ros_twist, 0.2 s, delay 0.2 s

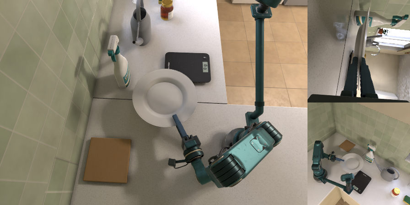R 267 -88 76, 41 -90 -14, 6 -12 99, 5. Camera 316 175 793, 5 -42 -91, -100 -6 -3

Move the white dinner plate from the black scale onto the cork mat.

twist: {linear: {x: 0.079, y: 0.149, z: -0.006}, angular: {x: 0.00, y: 0.02, z: 0.65}}
gripper: {position: 0.000}
